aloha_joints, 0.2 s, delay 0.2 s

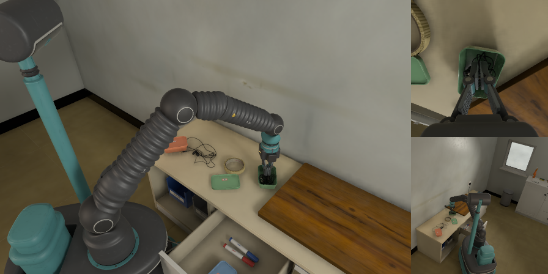R joints -24 40 84 0 56 111, 644 256 432, 0 0 -100, 100 5 0, 1. Torso joints 89. Camera 399 -596 1282, 0 79 -61, 100 -4 -4
[-0.413, 0.691, 1.467, -0.001, 0.984, 1.937, 0.01, 0.089]

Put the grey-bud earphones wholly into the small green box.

[-0.414, 0.692, 1.473, -0.001, 0.977, 1.938, 0.00, 0.089]
